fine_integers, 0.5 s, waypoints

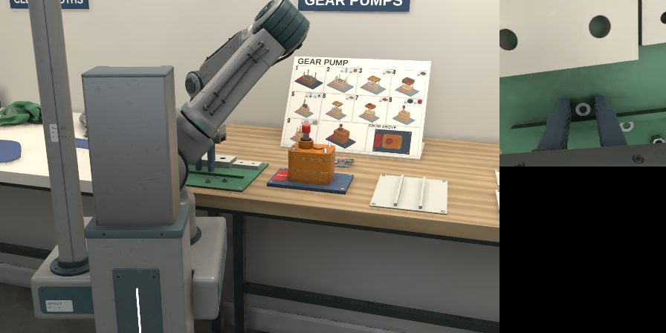R 403 -60 16, 0 0 -100, -34 -94 0, 25. Camera -1068 -212 492, 95 2 -31, 2 -100 -1
40271,-6006,1611,30926,-5432,-49,2491

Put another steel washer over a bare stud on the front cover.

40264,-5990,1196,30923,-5437,-44,2491
